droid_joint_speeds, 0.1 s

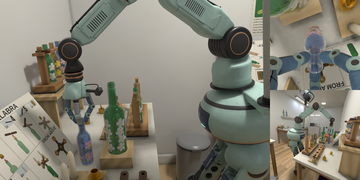R joints -17 40 83 -3 49 -22, 541 170 177, 0 0 -100, 76 65 0, 17, tips 0 -17 145, 15 8 145, -14 8 145. Torso joints 290. Base. Camera 299 873 507, 6 -95 -31, -100 -4 -6

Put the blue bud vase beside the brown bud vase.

[0.00, 0.00, 0.00, 0.00, 0.00, 0.00, 0.98, 0.000, 0.013, -0.003, 0.000, 0.000, 0.000, 0.010, 0.001, -0.010, 0.000, 0.000, 0.000, 0.00]
